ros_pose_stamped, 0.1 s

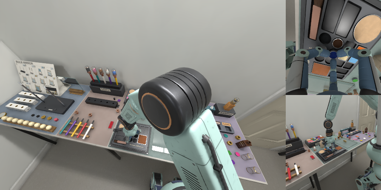R 264 345 22, 0 0 -100, 98 -18 0, 20, tips 0 -18 132, 16 9 132, -16 9 132. Base. Camera 49 225 713, 65 12 -75, 18 -98 0
pose: {position: {x: 0.2639, y: 0.3446, z: 0.0222}, orientation: {x: -0.767, y: -0.641, z: 0.003, w: 0.000}}
gripper: {position: 0.0201}
thumb: {thumb_x: 0.0000, thumb_y: -0.0180, thumb_z: 0.1322}
index: {index_x: 0.0156, index_y: 0.0090, index_z: 0.1319}
middle: {middle_x: -0.0157, middle_y: 0.0089, middle_z: 0.1325}
base: {forward: 0.0000, left: 0.0000, turn_left: 0.000}

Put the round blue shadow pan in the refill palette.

pose: {position: {x: 0.2639, y: 0.3446, z: 0.0172}, orientation: {x: -0.767, y: -0.641, z: 0.002, w: 0.000}}
gripper: {position: 0.0054}
thumb: {thumb_x: 0.0000, thumb_y: -0.0152, thumb_z: 0.1307}
index: {index_x: 0.0120, index_y: 0.0067, index_z: 0.1299}
middle: {middle_x: -0.0116, middle_y: 0.0067, middle_z: 0.1302}
base: {forward: -0.0002, left: -0.0001, turn_left: 0.000}
